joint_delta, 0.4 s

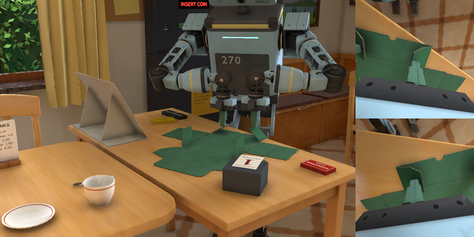R joints 78 20 -87 115 58 -95 107, 332 -30 45, 0 0 -100, 25 97 0, 0. L joints 80 35 -82 120 62 -93 68, 370 119 64, 1 -1 -100, 24 97 -1, 0. Torso joints 443. Base. Camera 2043 402 541, -90 -34 -26, -35 94 -1

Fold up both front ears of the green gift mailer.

R483492487471476522487501 L586568548497597471342540 B500500500
